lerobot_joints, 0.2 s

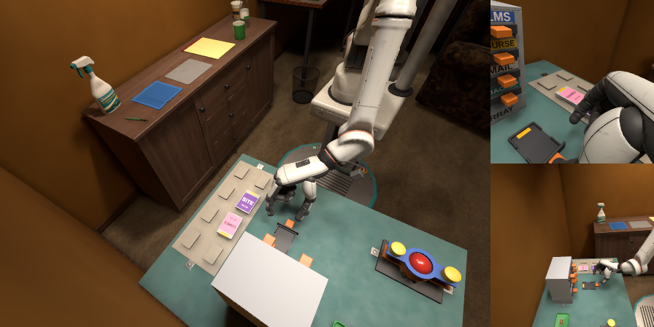R joints -20 26 130 86 -49 19, 632 58 56, 48 10 -87, 48 -86 16, 40, tips 21 24 176, 22 109 178, 8 62 105, -14 57 94, -31 56 84. Torso joints 522. Base. Camera 939 200 719, -46 -43 -78, -61 79 -7
{"j1.pos": -20.1, "j2.pos": 25.5, "j3.pos": 130.2, "j4.pos": 85.8, "j5.pos": -49.0, "j6.pos": 19.3, "grip.pos": 29, "thumb_x.pos": 21.5, "thumb_y.pos": 23.9, "thumb_z.pos": 176.4, "index_x.pos": 21.8, "index_y.pos": 108.7, "index_z.pos": 178.2, "middle_x.pos": 8.4, "middle_y.pos": 61.6, "middle_z.pos": 105.3, "ring_x.pos": -13.9, "ring_y.pos": 57.1, "ring_z.pos": 93.9, "little_x.pos": -30.6, "little_y.pos": 55.6, "little_z.pos": 84.3, "t1.pos": 521.9, "forward.pos": 0.0, "left.pos": 0.0, "turn_left.pos": 0.0}

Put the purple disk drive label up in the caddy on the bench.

{"j1.pos": -17.1, "j2.pos": 25.0, "j3.pos": 133.4, "j4.pos": 71.6, "j5.pos": -49.2, "j6.pos": 24.0, "grip.pos": 30, "thumb_x.pos": 21.6, "thumb_y.pos": 23.3, "thumb_z.pos": 177.2, "index_x.pos": 21.7, "index_y.pos": 108.7, "index_z.pos": 178.2, "middle_x.pos": 8.3, "middle_y.pos": 61.6, "middle_z.pos": 105.4, "ring_x.pos": -13.9, "ring_y.pos": 57.1, "ring_z.pos": 94.0, "little_x.pos": -30.4, "little_y.pos": 55.6, "little_z.pos": 84.5, "t1.pos": 521.9, "forward.pos": 0.1, "left.pos": 0.0, "turn_left.pos": 0.0}
